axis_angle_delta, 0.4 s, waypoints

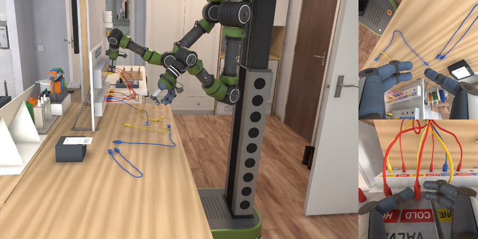R 683 -304 1049, 12 1 -99, -7 100 0, 18, tips 0 -18 128, 12 18 131, -12 18 131. L 422 366 1036, 22 -26 -94, 76 64 0, 21, tips 0 20 130, 12 -18 130, -12 -18 131. Base. Camera 529 1758 1429, -13 -94 -31, -99 12 5

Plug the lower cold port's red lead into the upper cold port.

right position: -0.1 0.0 -0.2; rotation: 0.10 -0.10 -0.99 0.8; gripper: 2.0; thumb: 0.0 -0.1 0.0; index: 0.0 0.1 0.0; middle: 0.0 0.0 -0.1
left position: 0.0 0.0 0.0; gripper: 2.1; thumb: 0.0 0.0 0.0; index: 0.0 0.0 0.0; middle: 0.0 0.0 0.0
base: 0.0 0.0 0.0
